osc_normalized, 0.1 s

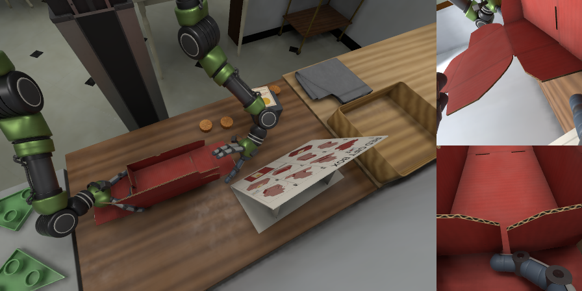R 405 -111 15, 8 81 -58, 100 -6 4, 107, tips 0 -89 138, 12 82 142, -12 -12 129. L 490 201 95, 25 -97 -3, 38 13 -91, 126, tips 0 75 145, 12 -74 147, -12 -74 147. Base. Camera 700 57 736, -41 23 -88, 43 90 3

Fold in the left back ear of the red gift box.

[0.000, 0.000, 0.000, 0.000, 0.000, 0.000, -0.47, 0.000, 0.000, 0.000, 0.000, 0.000, 0.000, 0.000, 0.000, 0.000, -0.019, -0.046, 0.000, 0.000, 0.000, -0.007, -1.00, 0.000, 0.000, 0.000, 0.000, 0.000, 0.000, 0.000, 0.000, 0.000, 0.000, 0.000, 0.000]
